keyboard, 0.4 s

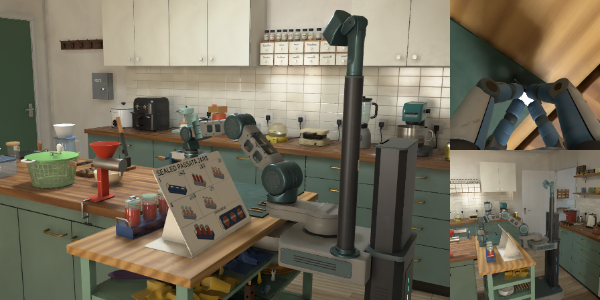R -144 529 1964, 0 100 1, -77 -1 64, 17, tips 0 -16 157, 15 0 157, 0 19 157, -14 0 157. Base. Camera 578, 0 17 99, 100 -1 0

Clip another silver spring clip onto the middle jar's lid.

> a5 r36 s5 i1 e2 j3 x15
